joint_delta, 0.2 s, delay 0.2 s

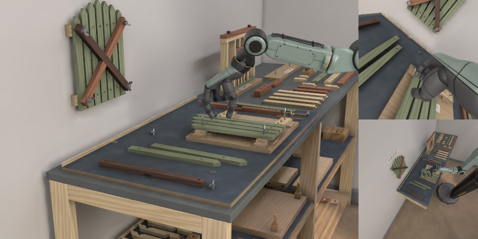R joints -22 1 103 -14 -74 24, 546 155 114, -7 0 -100, 100 -5 -7, 36, tips 19 28 148, 31 84 150, 8 84 150, -13 49 80. Torso joints 836. Base. Camera -33 1626 580, 43 -86 -29, -90 -44 -2

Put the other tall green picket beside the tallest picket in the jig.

R536501478685584183499t500499500i500500500m500499500r500500500
